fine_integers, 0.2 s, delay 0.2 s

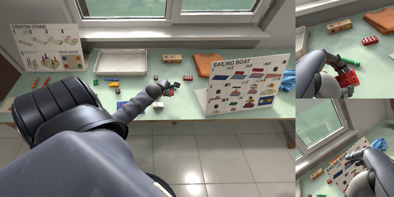R 500 -46 1236, 4 85 -53, 100 -2 3, 96, tips 15 -12 123, 21 106 124, 4 106 125, -13 107 122, -28 104 102. L 517 343 824, 40 -24 -88, -65 -76 -9, 26, tips 15 -29 124, 23 -69 125, 7 -69 124, -10 -42 56, -22 -42 51. Base. Head 49 54. Camera 98 55 1455, 38 44 -81, 75 -66 0
50015,-4584,123568,-16200,-16130,-9379,9600,1494,-1203,12307,2112,10563,12425,395,10632,12533,-1255,10667,12163,-2815,10435,10223,51692,34319,82422,27751,-10563,7239,2551,1549,-2867,12357,2317,-6927,12501,677,-6909,12449,-1009,-4216,5617,-2198,-4209,5073,0,0,0,8493,9507

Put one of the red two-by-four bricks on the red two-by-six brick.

50051,-4585,123548,-16212,-16128,-9380,9600,1492,-1200,12307,2112,10562,12425,393,10631,12533,-1256,10666,12164,-2816,10434,10224,43062,38705,83145,28279,-10446,7946,1052,1873,-6094,11033,2141,-5198,11996,589,-5261,11827,-1055,-4169,5678,-2130,-4131,5123,2,0,1,8492,9507
